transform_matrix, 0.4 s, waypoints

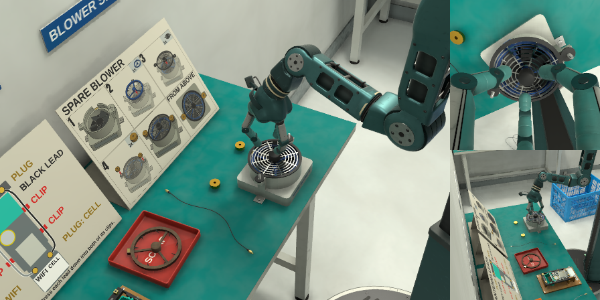R 389 113 120, 1 0 -100, -59 -81 0, 43, tips 0 -29 153, 26 15 153, -26 15 153. Camera -400 712 1076, 61 -36 -70, -57 -82 -7
matrix: 0.807 -0.591 0.006 0.389 -0.591 -0.807 0.000 0.113 0.004 -0.003 -1.000 0.120; gripper: 0.043; thumb: 0.000 -0.029 0.153; index: 0.026 0.015 0.153; middle: -0.026 0.015 0.153

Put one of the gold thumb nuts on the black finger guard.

matrix: 0.807 -0.591 0.002 0.486 -0.591 -0.807 0.000 0.116 0.002 -0.001 -1.000 0.109; gripper: 0.041; index: 0.024 0.015 0.153; middle: -0.025 0.014 0.153
